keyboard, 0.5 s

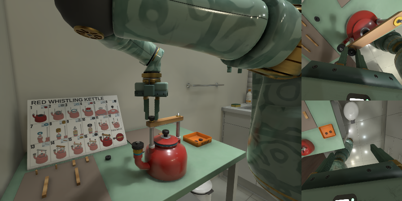R 500 -66 825, -2 100 2, 84 1 54, 110. L 3 121 479, 0 100 0, 97 0 -23, 24. Base. Camera 345, 0 13 99, 100 0 0

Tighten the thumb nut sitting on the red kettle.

L> e60 x4
